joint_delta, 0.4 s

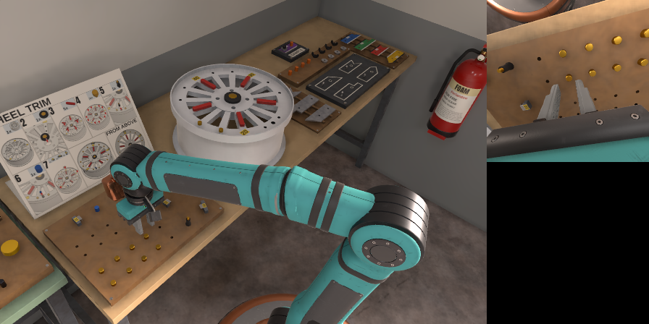R joints -23 -13 119 -1 74 17, 480 171 55, 0 -1 -100, -10 99 -1, 28. Base. Camera -105 459 919, 48 -53 -70, -69 -72 8

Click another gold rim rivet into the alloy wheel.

R496503515504480503500 B500500500
